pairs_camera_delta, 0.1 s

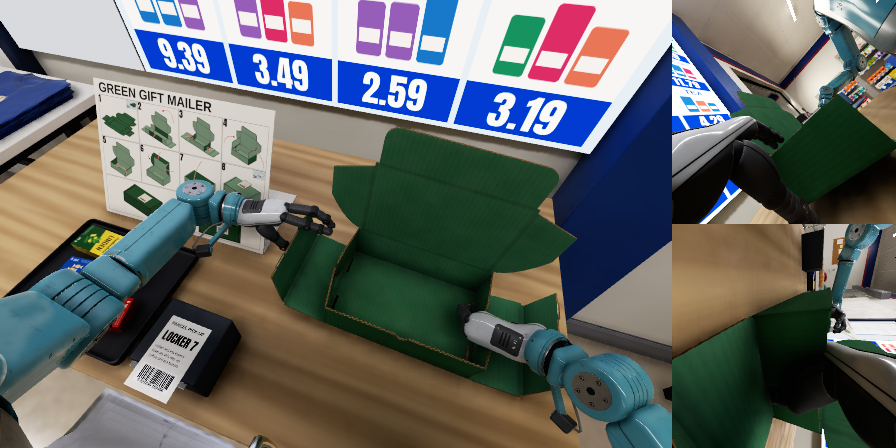R 260 171 604, 19 -4 98, -95 -28 17, 0, tips 14 41 124, 19 53 125, 5 53 125. L -56 31 638, 72 52 46, -68 39 62, 96, tips 15 12 123, 21 -106 124, 4 -106 126. Base. Head 19 50. Camera 595, 0 -64 -77

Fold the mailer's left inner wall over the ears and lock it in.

R: position x=+1 y=+3 z=+5 rotation rx=+0.5 ry=+0.1 rz=-0.2 grip=+1 thumb thumb_x=+4 thumb_y=+26 thumb_z=-12 index index_x=+1 index_y=-19 index_z=-9 middle middle_x=+0 middle_y=-8 middle_z=-4 | L: position x=+17 y=+12 z=+4 rotation rx=+0.0 ry=-0.3 rz=-0.4 thumb thumb_x=+0 thumb_y=+0 thumb_z=+0 index index_x=+0 index_y=+0 index_z=+0 middle middle_x=+0 middle_y=+0 middle_z=+0 | base forward=+0 left=+0 turn_left=+0.0 | head pan=+0.1 tilt=+0.0
